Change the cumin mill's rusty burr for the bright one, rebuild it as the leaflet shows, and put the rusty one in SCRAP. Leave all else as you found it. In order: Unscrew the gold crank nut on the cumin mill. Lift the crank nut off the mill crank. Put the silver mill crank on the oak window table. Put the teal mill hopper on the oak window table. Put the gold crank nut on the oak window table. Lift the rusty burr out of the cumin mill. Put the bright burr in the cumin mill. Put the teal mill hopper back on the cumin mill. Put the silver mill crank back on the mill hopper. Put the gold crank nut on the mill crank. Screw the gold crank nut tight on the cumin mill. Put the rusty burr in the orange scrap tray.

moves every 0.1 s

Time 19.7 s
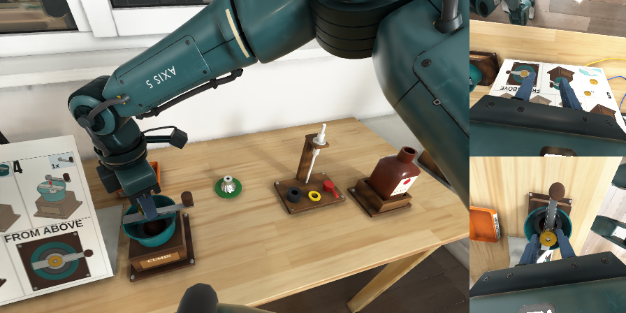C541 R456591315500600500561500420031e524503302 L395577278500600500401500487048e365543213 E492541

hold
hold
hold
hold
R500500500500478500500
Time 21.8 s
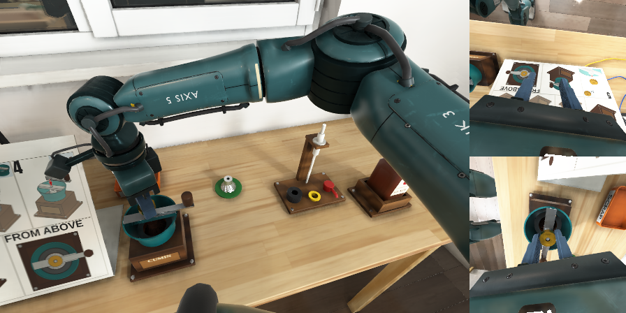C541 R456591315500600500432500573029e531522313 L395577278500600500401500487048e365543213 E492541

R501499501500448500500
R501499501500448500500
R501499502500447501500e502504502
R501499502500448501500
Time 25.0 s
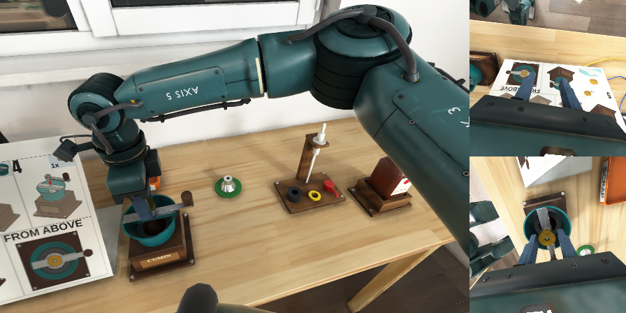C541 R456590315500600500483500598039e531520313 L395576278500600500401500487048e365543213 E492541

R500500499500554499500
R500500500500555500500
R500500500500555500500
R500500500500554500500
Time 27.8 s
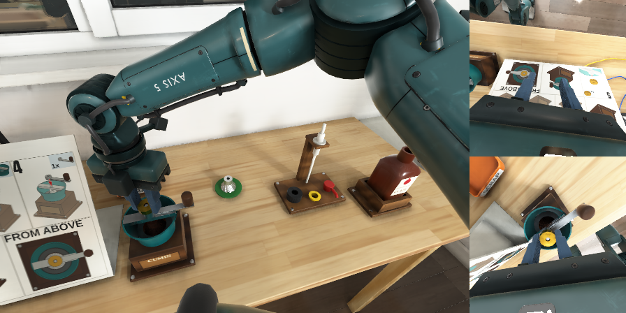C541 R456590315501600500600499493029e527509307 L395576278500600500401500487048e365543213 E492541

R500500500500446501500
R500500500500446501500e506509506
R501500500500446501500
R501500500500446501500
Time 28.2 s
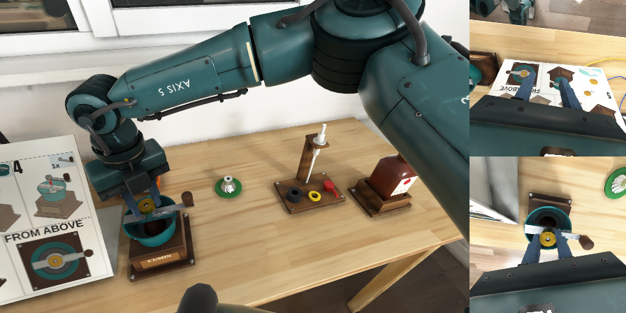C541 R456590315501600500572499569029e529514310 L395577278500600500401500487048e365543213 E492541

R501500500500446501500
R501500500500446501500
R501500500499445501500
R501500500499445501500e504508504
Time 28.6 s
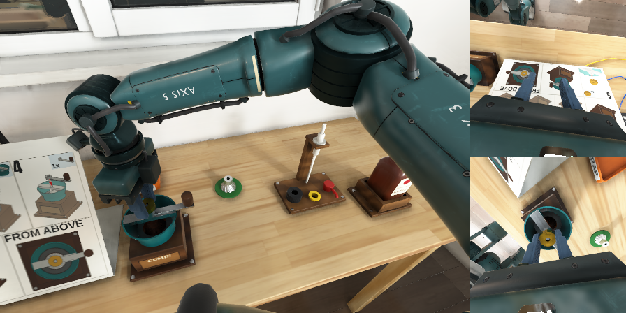C541 R456590315500600501497499600029e530519312 L395577278500600500401500487048e365543213 E492541

R501499501500446501500
R501499501500446500500
R501499501500446500500
R501499501500445501500
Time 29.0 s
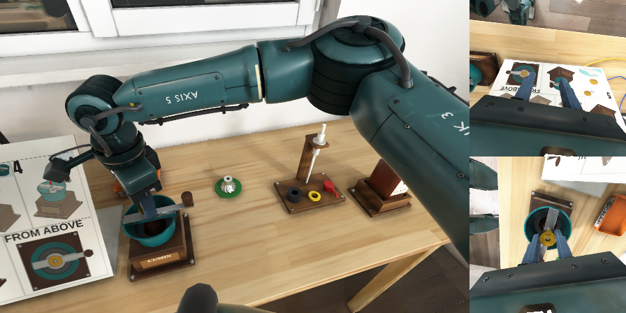C541 R456590315500600500424500565029e531523313 L395577278500600500401500487048e365543213 E492541

R501499501500445501500
R501499502500446500500e502503501
R501499502500446500500
R501499502500446501500
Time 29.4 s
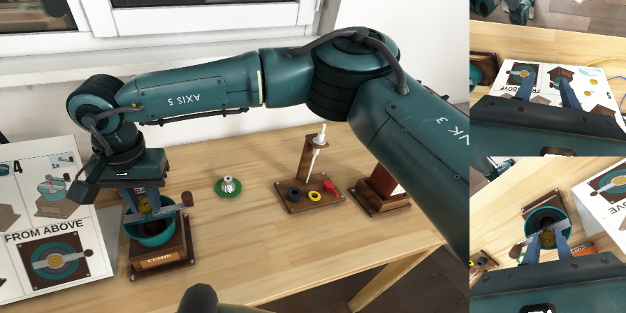C541 R456590315500600500401500488029e531525314 L395576278500600500401500487048e365543213 E492541

R500499502500446501500
R500499502500445501500
R500499502500445501500
R500499502500450501500
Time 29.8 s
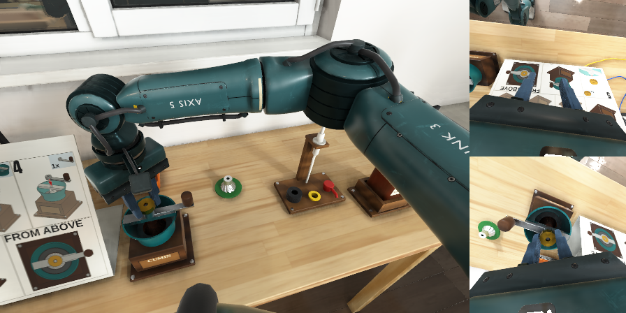C541 R457590315501600500442500418029e532529315 L395576278500600500401500487048e365543213 E492541

R500499501500469501500
hold
hold
R499499501500500501500
hold
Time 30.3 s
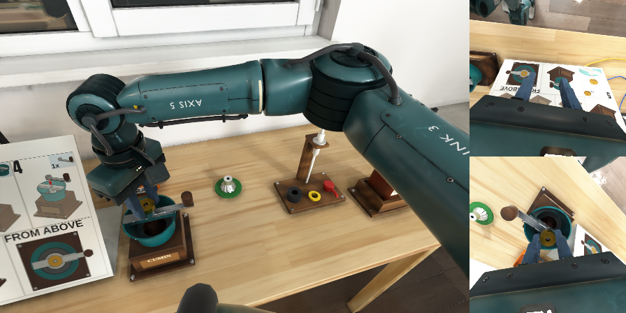C541 R457590315501600500458500409029e532530315 L395576278500600500401500487048e365543213 E492541

R499499501500501501510
hold
R500500500
hold
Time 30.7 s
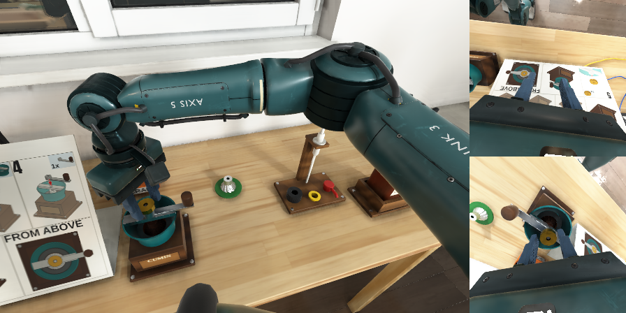C541 R456590315500600500457500410039e532529315 L395576278500600500401500487048e365543213 E492541

R500500500500503500500
R500500500500523500500
R500500500500544500500e498491498
R500500500500553500500
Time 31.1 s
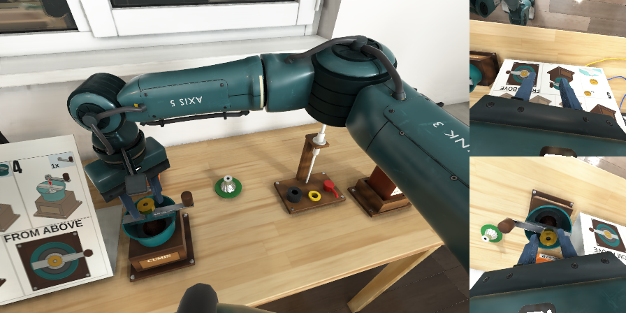C541 R457590315500600500429500429039e532528315 L395576278500600500401500487048e365543213 E492541

R500500500499555500500
R500500499499555500500
R500500500500554500500
R500500500500554500500
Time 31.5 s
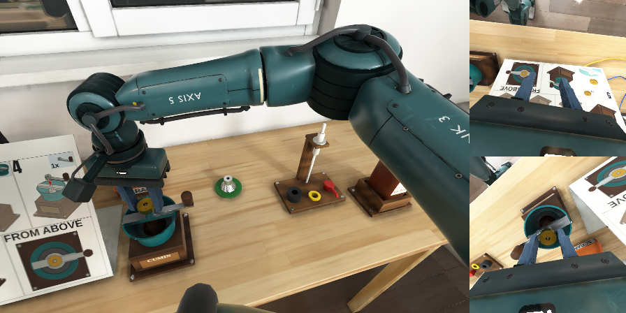C541 R456590315500600501401500516039e532525314 L395576278500600500401500487048e365543213 E492541

R500500500499554500500
R500500500499555500500
R500500500500555499500
R500500500500554499500
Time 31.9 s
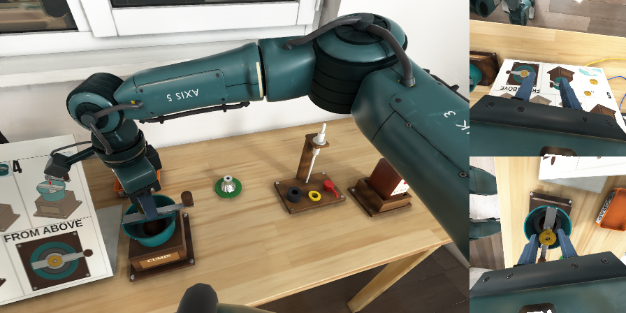C541 R456590315500600500445500584039e531522313 L395576278500600500401500487048e365543213 E492541

R500500500500554500500
R500500500500555500500
R500500500500555500500e498488496
R500500500500555500500
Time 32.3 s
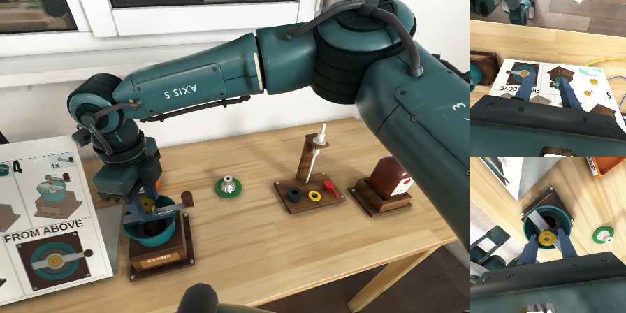C541 R456590315500600500526500597039e530518312 L395577278500600500401500487048e365543213 E492541

R500500500500554500500
R500500500500554500500
R500499500499554500500
R500500500499555500500
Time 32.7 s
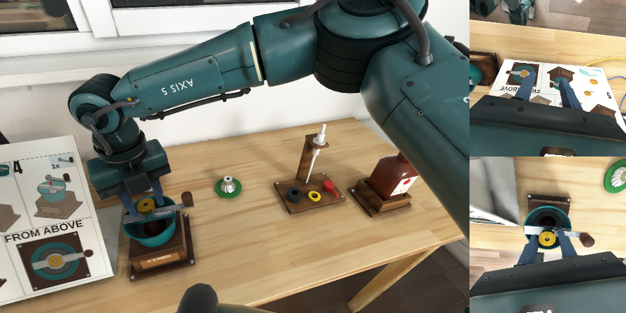C541 R456590315500600500589500546039e529514310 L395577278500600500401500487048e365543213 E492541

R500500500500555499500
R500500500500554499500e494486491
R500500500500554500500
R500500500500555500500
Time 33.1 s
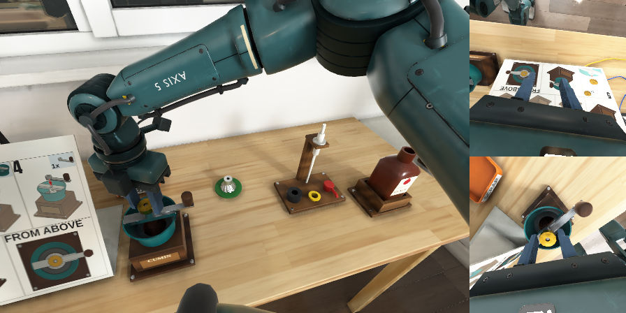C541 R457590315500600500593500464039e527508307 L395577278500600500401500487048e365543213 E492541

R500500500500555500500
R500500500500554500500
R500500500499550500500
R500500500499531500500
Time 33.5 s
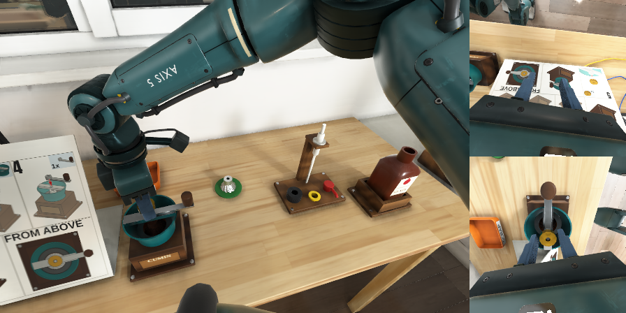C541 R456590315500600500543500410039e524503303 L395577278500600500401500487048e365543213 E492541

R500499500500511500500
hold
R500500500
R500500500500500500461
hold
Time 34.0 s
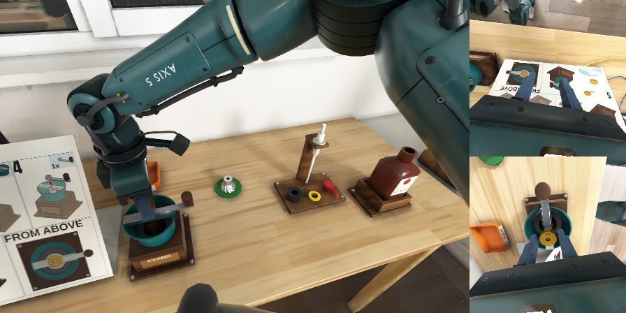C541 R456590315500600500539500408038e524502302 L395577278500600500401500487048e365543213 E492541

hold
hold
R500500501500496500500
R500500500500476500500
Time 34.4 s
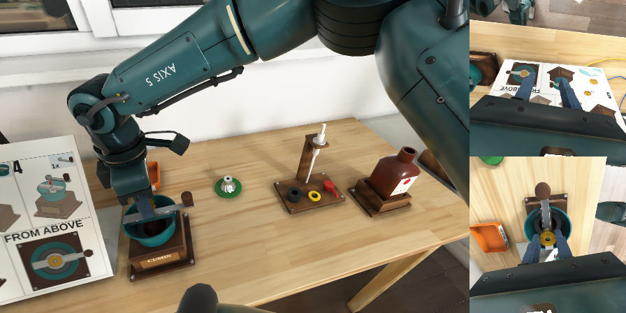C541 R457590315500600500540500408029e524503302 L395577278500600500401500487048e365543213 E492541

R500500500500456500500
R500500500500447500500
R500500500500445500500
R500500500500446500500
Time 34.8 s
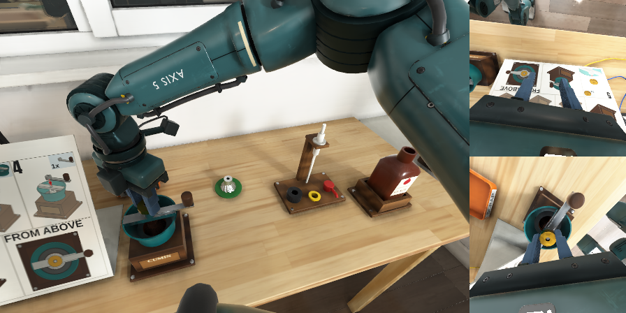C541 R456590315500600500592500461029e527508306 L395577278500600500401500487048e365543213 E492541

R500500500500446501500
R500500500501445501500e504509506
R500500500501445501500
R501500500500446501500
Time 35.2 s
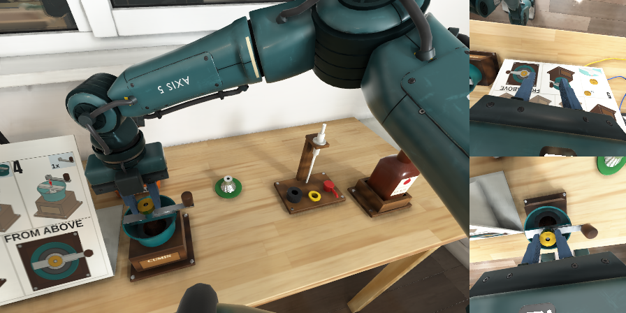C541 R456590315500600500594500533029e529513309 L395577278500600500401500487048e365543213 E492541

R501500500500446501500
R501500500500445501500
R501500500500445501500
R501500500500446501500e502506503
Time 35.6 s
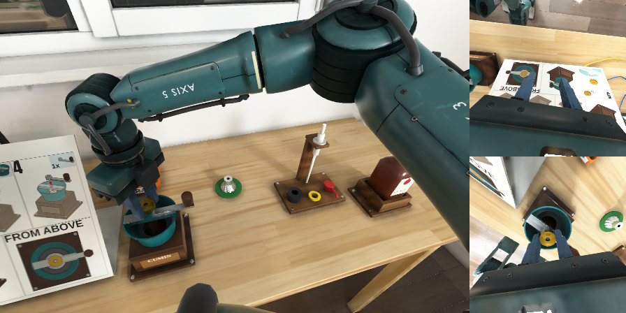C541 R456590315500600500529500596029e530518312 L395577278500600500401500487048e365543213 E492541

R501500500500446501500
R501500501500445501500
R501500501500445500500
R501500501500445500500
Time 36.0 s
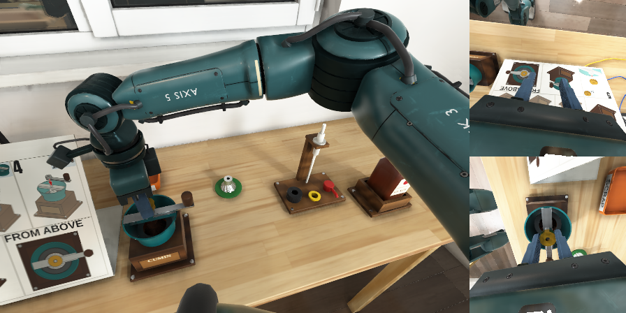C541 R456590315500600500448500586029e531522313 L395577278500600500401500487048e365543213 E492541

R501500501500446501500
R501500501500446501500
R501500501500445500500
R501500502500445500500e501504501
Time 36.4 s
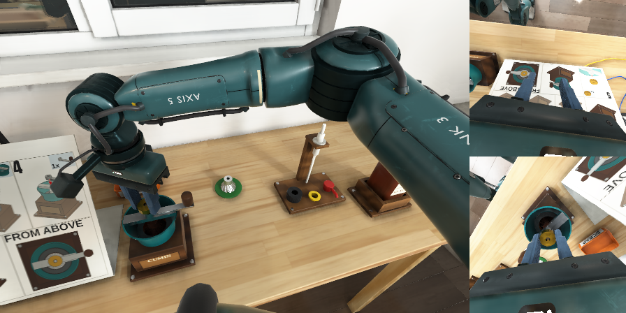C541 R456590314500600500402500519029e531526314 L395576278500600500401500487048e365543213 E492541

R501499502500446501500
R500499502500446501500
R500499502501446501500
R500499502501445501500
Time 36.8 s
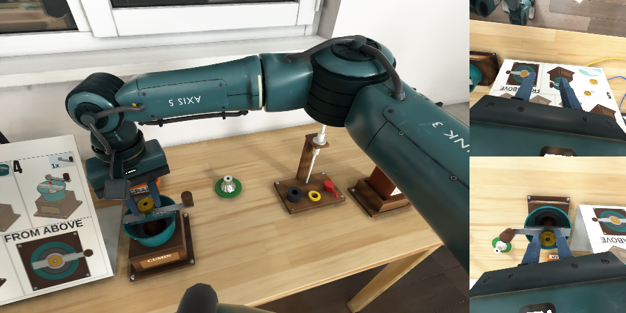C541 R456590315501600500420501441029e532528315 L395576278500600500401500487048e365543213 E492541

R500499502500449501500
R500499501500469501500
hold
hold
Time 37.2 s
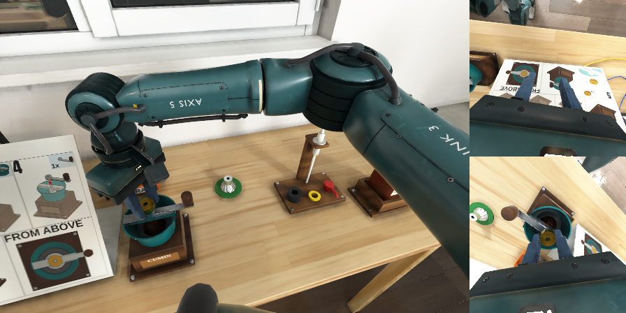C541 R457590315501600500457500410029e532530315 L395576278500600500401500487048e365543213 E492541

R500500501500500501500
hold
R500500501500500501510
hold
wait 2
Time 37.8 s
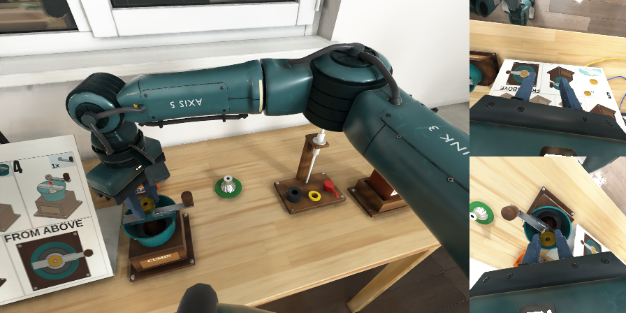C541 R457590315501600500458500409030e532530315 L395576278500600500401500487048e365543213 E492541

hold
hold
R499500499500504500500
R499500500500524500500
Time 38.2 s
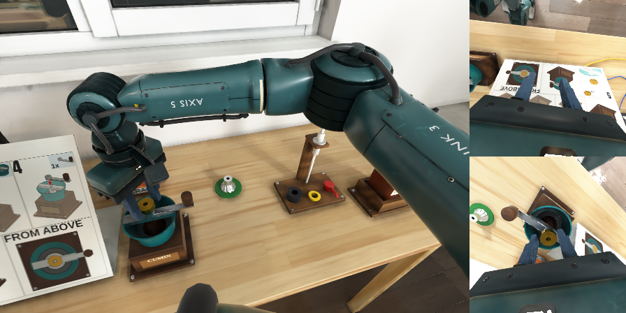C541 R456590315500600500451500413039e532530315 L395576278500600500401500487048e365543213 E492541

R500500500500544500500e500493499
R500499500500553500500
R500500500499554500500
R500500500499554500500
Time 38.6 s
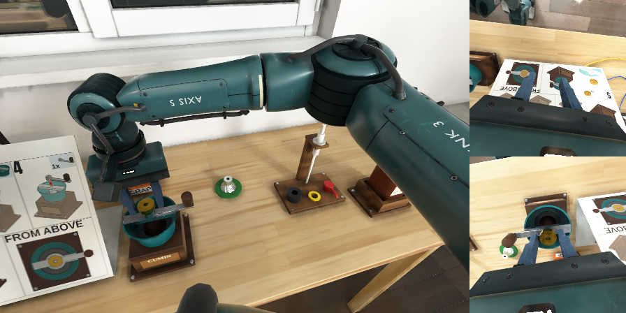C541 R457590315500600500403500474039e532527315 L395577278500600500401500487048e365543213 E492541

R500500500500555500500
R500500499500555500500
R500500500500554500500
R500500500500554500500e498490497
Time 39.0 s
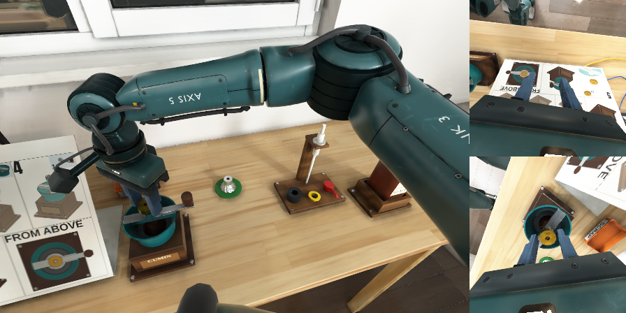C541 R457590315500600500411500545039e532525314 L395577278500600500401500487048e365543213 E492541

R500500500499555500500
R500499500499554500500
R500500500500554500500
R500500500500555499500
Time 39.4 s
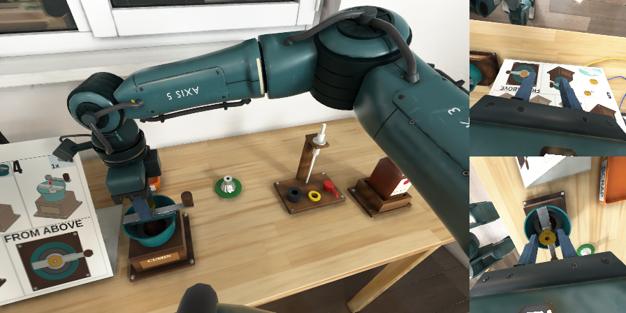C541 R456590315500600500484500599039e531521313 L395576278500600500401500487048e365543213 E492541

R500500500500555499500
R500500500500555500500
R500500500500554500500e498488495
R500500500500554500500
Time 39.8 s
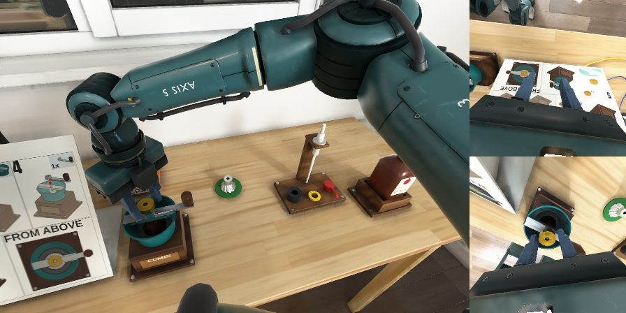C541 R456590315500600500563500578039e530516311 L395576278500600500401500487048e365543213 E492541

R500500500500554500500
R500500500499555500500
R500500500499554500500
R500500500500554499500
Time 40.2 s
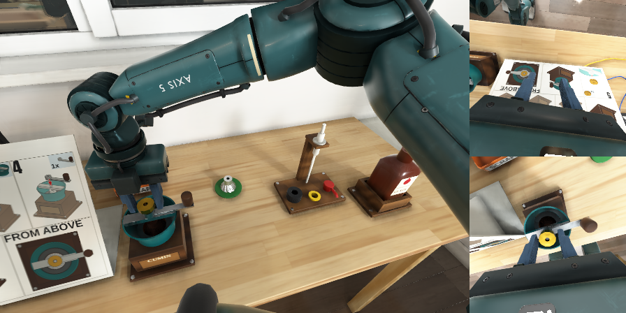C541 R456590315500600500600500506039e529512309 L395576278500600500401500487048e365543213 E492541

R500500499500555499500
R500499500500555500500
R500500500500554500500
R500500500500554500500
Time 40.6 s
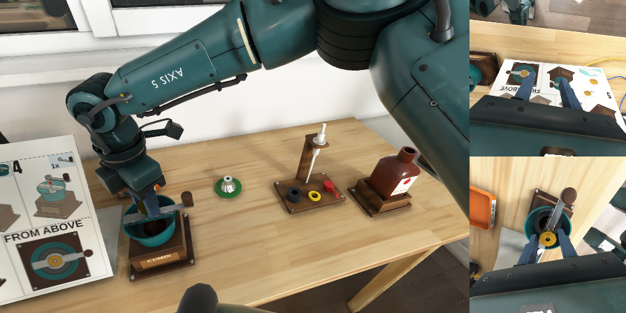C541 R456590315500600500571500430039e526506305 L395576278500600500401500487048e365543213 E492541

R500500500500551500500
R500500500499531500500
R500500500499511500500
hold
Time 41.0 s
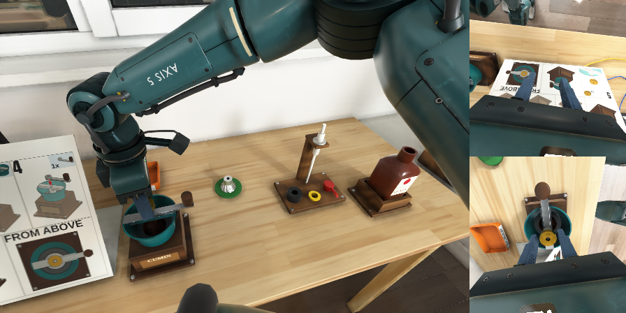C541 R456590315500600500539500408039e525503303 L395576278500600500401500487048e365543213 E492541

hold
R500500500500499500461
hold
hold
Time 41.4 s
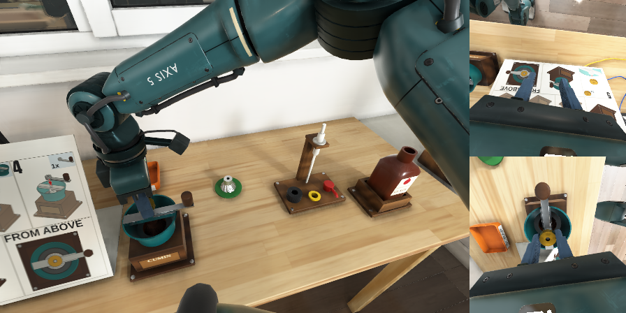C541 R457590315500600500539500408030e525504303 L395576278500600500401500487048e365543213 E492541

hold
R500500501501496500500
R500500501501477500500
R500500500500456500500e504507506
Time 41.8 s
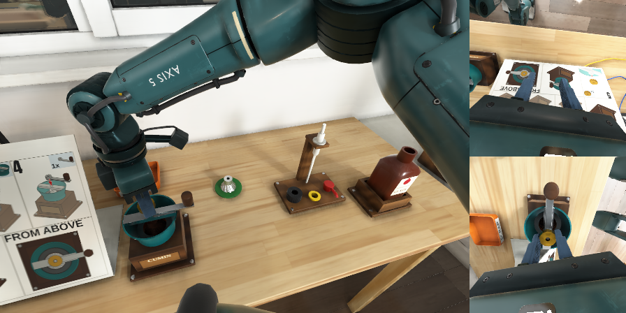C541 R457590315500600500561500421029e525505304 L395576278500600500401500487048e365543213 E492541

R500500500500447500500
R500500500501446500500
R500500500500446501500
R500500500500446501500
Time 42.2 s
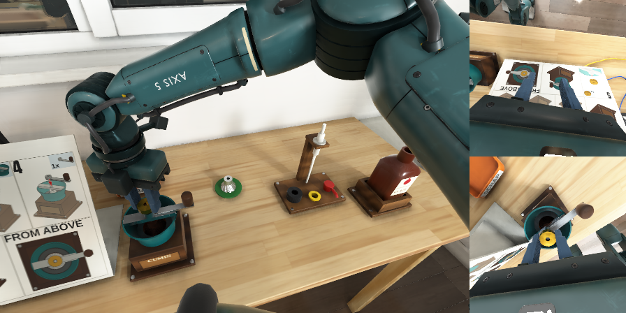C541 R456590315501600500600499491029e527509307 L395576278500600500401500487048e365543213 E492541

R500500500501445501500
R500500500500445501500
R501500500500445501500
R501499500500446501500
